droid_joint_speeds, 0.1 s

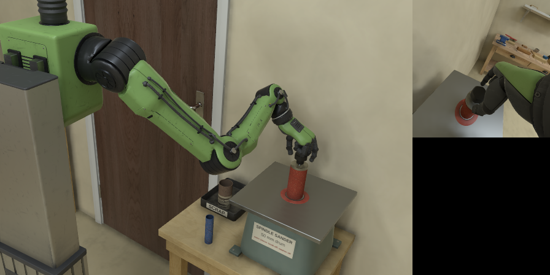R joints 21 39 88 -99 91, 509 -521 389, 22 -3 -97, -13 -99 0, 37, tips 13 11 124, 15 81 126, 7 44 66, -10 42 58. Torso joints 893. Base. Camera -687 -791 1057, 79 40 -46, 47 -88 4

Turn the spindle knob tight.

[0.16, -0.02, -0.19, 0.03, -1.07, 0.54, 0.012, 0.010, 0.001, 0.000, 0.000, 0.000, 0.000, -0.008, 0.030, 0.000, -0.010, 0.037, 0.000, 0.000, 0.000, 0.00]
